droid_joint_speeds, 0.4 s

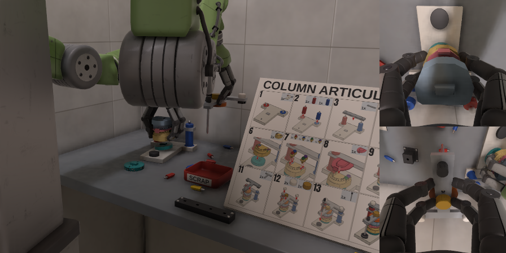R joints -6 -7 81 48 125 136 51, 576 -162 191, 26 -3 -97, 13 99 0, 22, tips 18 -18 146, 18 20 146, -18 19 146, -18 -18 146. L joints -20 33 26 43 135 127 57, 612 2 63, 0 0 -100, 14 99 0, 45, tips 19 30 146, 18 -31 146, -18 -36 146, -18 36 146. Torso joints 748. Base. Camera -383 -356 364, 93 26 -25, 27 -96 1

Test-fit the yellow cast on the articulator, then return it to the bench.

[0.00, 0.00, 0.00, 0.00, 0.00, 0.00, 0.00, 0.95, 0.000, 0.000, 0.000, 0.000, 0.000, 0.000, 0.000, 0.000, 0.000, 0.000, 0.000, 0.000, 0.29, -0.18, 0.15, 0.08, -0.06, 0.10, -0.31, 0.76, 0.000, 0.000, 0.000, 0.000, 0.000, 0.000, 0.000, 0.000, 0.000, 0.000, 0.000, 0.000, 0.000, 0.000, 0.000, 0.000]
